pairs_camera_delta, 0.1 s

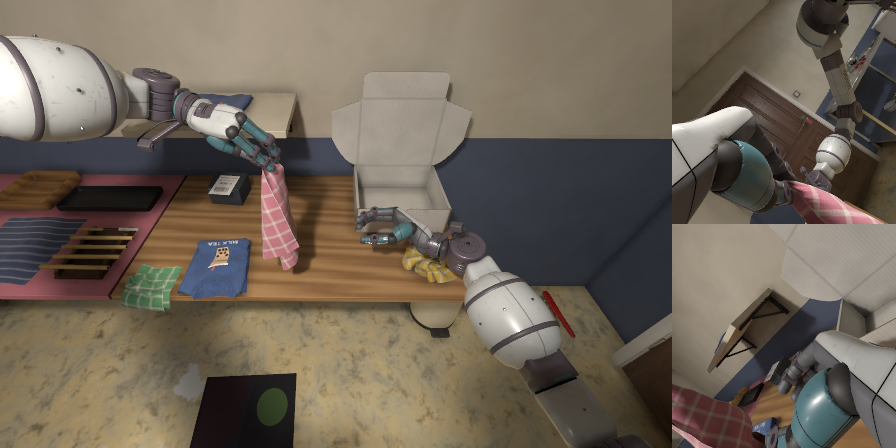R 75 15 791, -99 17 -3, -14 -67 73, 45, tips 21 25 153, 30 91 154, 6 90 154. L -140 -127 622, 67 51 53, -64 4 76, 0, tips 19 -49 154, 30 -63 155, 6 -61 155. Base. Head 0 43. Camera 1504, 0 -73 -68

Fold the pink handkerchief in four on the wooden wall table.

R: position x=-4 y=+1 z=-1 rotation rx=+0.0 ry=-0.3 rz=+0.4 grip=-1 thumb thumb_x=+0 thumb_y=+2 thumb_z=+0 index index_x=+1 index_y=-1 index_z=+0 middle middle_x=+0 middle_y=+0 middle_z=+0 | L: position x=+0 y=+0 z=+0 thumb thumb_x=+4 thumb_y=-19 thumb_z=-6 index index_x=-1 index_y=+12 index_z=-4 middle middle_x=+1 middle_y=+6 middle_z=-3 | head pan=-0.1 tilt=+0.0
